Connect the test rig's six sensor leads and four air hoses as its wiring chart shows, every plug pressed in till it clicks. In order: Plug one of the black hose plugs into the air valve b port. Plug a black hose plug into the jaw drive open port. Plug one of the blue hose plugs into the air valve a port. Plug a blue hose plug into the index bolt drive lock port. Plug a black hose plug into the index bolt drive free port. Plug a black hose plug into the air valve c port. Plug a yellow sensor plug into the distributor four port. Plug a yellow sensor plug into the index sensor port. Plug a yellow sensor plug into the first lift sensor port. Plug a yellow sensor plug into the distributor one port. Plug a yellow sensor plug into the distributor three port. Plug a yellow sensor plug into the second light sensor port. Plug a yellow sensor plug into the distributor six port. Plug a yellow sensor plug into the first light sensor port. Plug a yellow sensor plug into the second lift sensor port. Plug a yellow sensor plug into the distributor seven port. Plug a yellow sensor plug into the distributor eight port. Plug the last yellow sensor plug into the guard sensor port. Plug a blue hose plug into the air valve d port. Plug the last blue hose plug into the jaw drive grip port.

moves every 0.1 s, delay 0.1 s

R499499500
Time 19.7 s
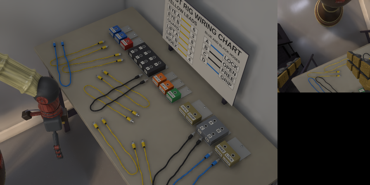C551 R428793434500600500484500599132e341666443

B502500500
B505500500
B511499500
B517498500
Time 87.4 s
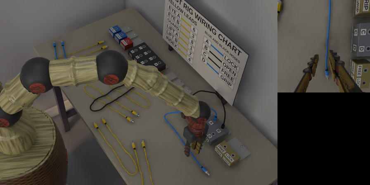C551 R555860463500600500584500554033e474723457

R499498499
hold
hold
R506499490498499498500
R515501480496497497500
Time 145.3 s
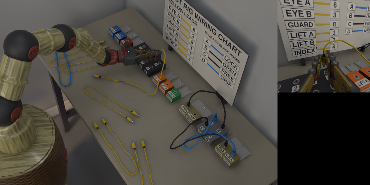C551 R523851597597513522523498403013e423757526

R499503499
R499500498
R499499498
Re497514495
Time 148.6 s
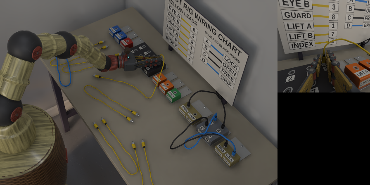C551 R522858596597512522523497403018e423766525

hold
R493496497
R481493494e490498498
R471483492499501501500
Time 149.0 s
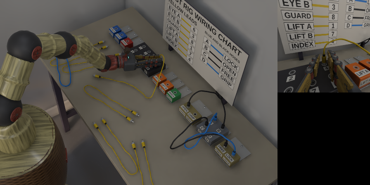C551 R522858595597512522522498403025e423765525

R466468491497503504500
R467456493494506508500
R471450494491510513500
R471453495489512517508
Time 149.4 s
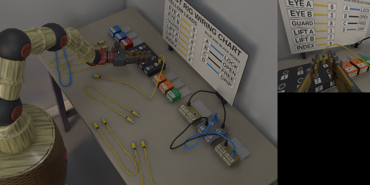C551 R508847592597519518519495402025e414750523

R468462495488513521500
R464475494488513523500
R463485494490513525500
R463495494492513526500
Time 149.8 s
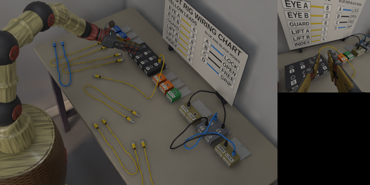C551 R495832590589546497506483402028e407726523

R465500494494513527500
R466506492496513528500
R467509492499513529500
R467513491502513528500e515499503
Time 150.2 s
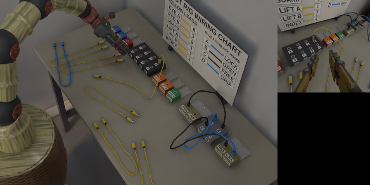C551 R480832588563574478496475403033e407716525

R467515491505513527500e516501498
R466517490509513526500
R465518490512513525500
R463522488513512523500
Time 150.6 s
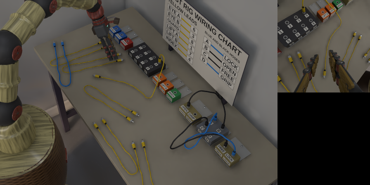C551 R466839585527593476488479403033e412713523

R462526488515511520500
R467529489514510516500
R477531491512508511500
R488529495509506507500
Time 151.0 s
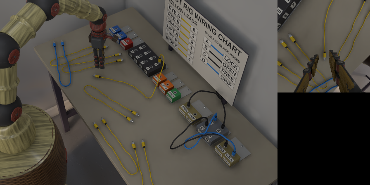C551 R451851581497600494476493403033e416711516

R496523497506504504500
R499514498503503503500
R499506498
hold
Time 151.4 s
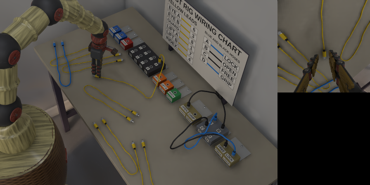C551 R448861580490599503470500405033e418715516

hold
hold
R500505498501498501500
R501512497501497502500
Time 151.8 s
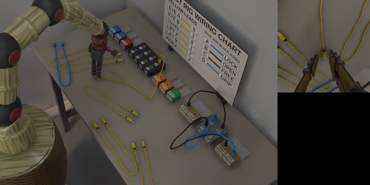C551 R448862580489599503469500405033e419715516

R501516497
R500515499501499501500
R499512499
R499507499
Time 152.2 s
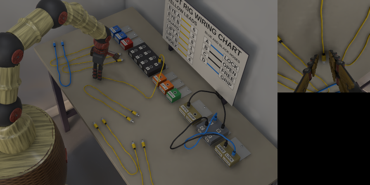C551 R449868580487599504472500404033e421720518

R499502499
hold
hold
R499501499500500500467
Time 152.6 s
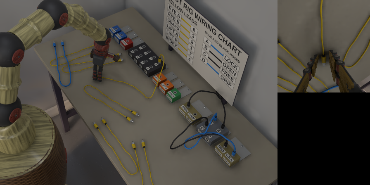C551 R449870579487599504472500404033e422721518

hold
hold
hold
hold
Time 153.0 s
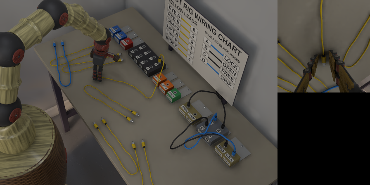C551 R449870579487599503472499404031e422722519

hold
hold
hold
R499499499
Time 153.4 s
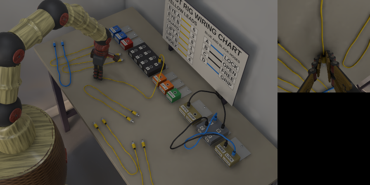C551 R449870579487599503472500404013e422722518

R499495499
R499490499
R499485499
R499482499
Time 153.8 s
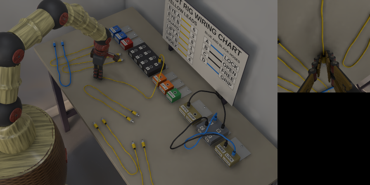C551 R449869579487599504472500404013e421721518

R499484499
R499486499
R499492499
hold
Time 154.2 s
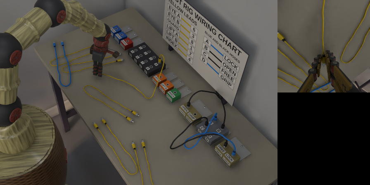C551 R449863579487599504472500404013e420717516

hold
hold
R507489496498500499500
R515479492495500498500
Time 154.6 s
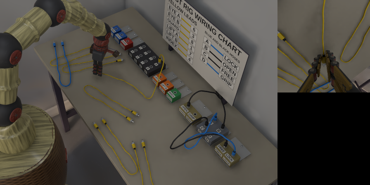C551 R449863580487599504472500404013e420716516

R525469490491499496500
R530465487487498493500
R534463486483496489500
R534463485481493486500
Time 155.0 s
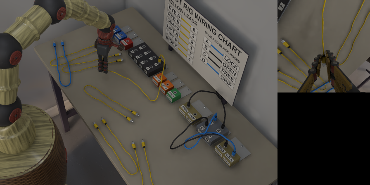C551 R458852576492599492473491404013e421712515

R532465485480492484500
R530466486482491481500
R528470485484489479500
R527471486486488477500
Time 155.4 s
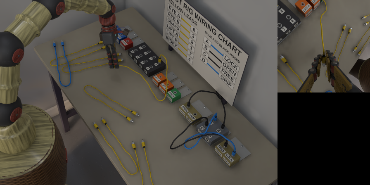C551 R472838570515593467480470407013e419710519

R527474485489488476500
R528477485491487475500
R530481485494487474500
R531485485497487474500
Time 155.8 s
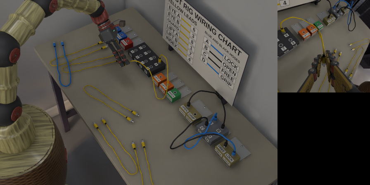C551 R484828564550576459484461409013e413709518

R533489484501486475500
R536493483504486475500
R538498482506486476500
R540503482508486477500
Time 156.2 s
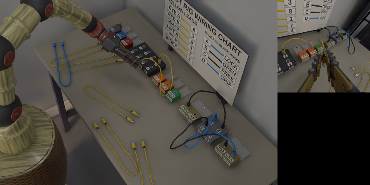C551 R498823557580552470488465407013e411710513

R543507482510487479500
R545511483512487482500
R546516484512488485500
R545522486512489488500
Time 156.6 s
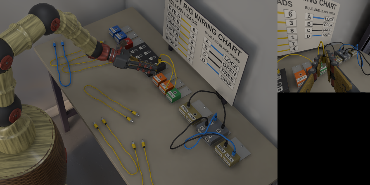C551 R517827550596528492497480402013e418720507

R539527490511490492500
R531531495509491494500
R522531498506493496500
R514531499504495498500
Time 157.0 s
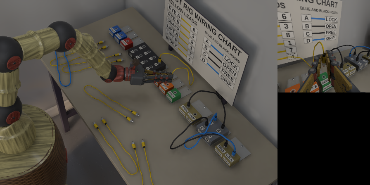C551 R534838547598515508509495401013e430736503

R508526499503497499500
R503521498
R500515499
R499510499
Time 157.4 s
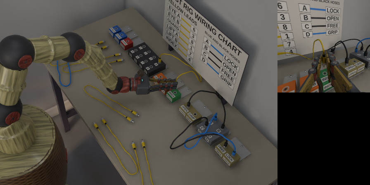C551 R539850547598512513514499401013e435748503

hold
R499500498
hold
hold
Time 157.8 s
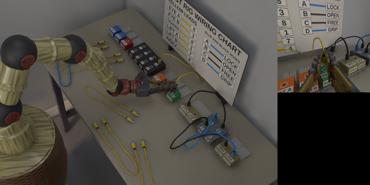C551 R539853547598513513514499401013e436751504

R500502499499500500500
R501506498
R500507498
R499504499
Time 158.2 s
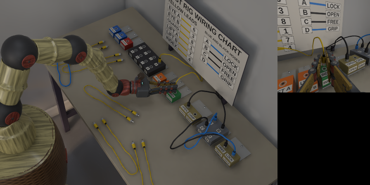C551 R539855546598513513514498401013e437752504

R499502499
R499502499
R499504499
R499505499
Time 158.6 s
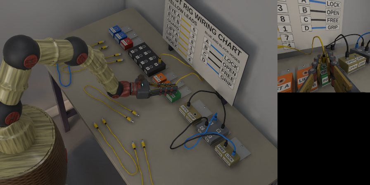C551 R540857546598513513514498401013e437754505

R499507499
R499508499
R498510499
R498511499
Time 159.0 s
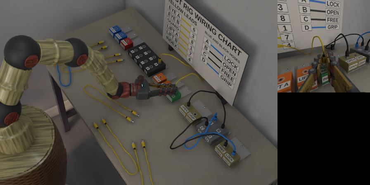C551 R539858546599511513513498401013e438756505

R498509499
hold
R498503499
R499498499
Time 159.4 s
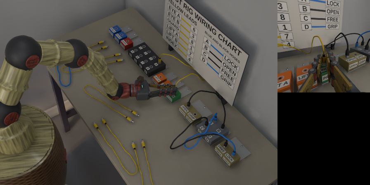C551 R539859546599511513513498401013e438757506

hold
hold
R498498499500499500512
hold
